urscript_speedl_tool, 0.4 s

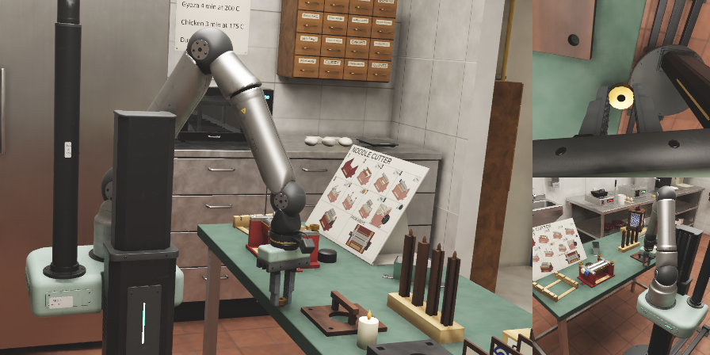R 68 537 1452, 0 100 0, -82 0 -57, 23. Camera 1407, 1 18 98, 100 -7 0

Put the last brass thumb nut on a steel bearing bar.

speedl(in_tool([-0.070, -0.032, -0.152, 0.01, 0.00, -0.29]), a=5)
rq_move(255)
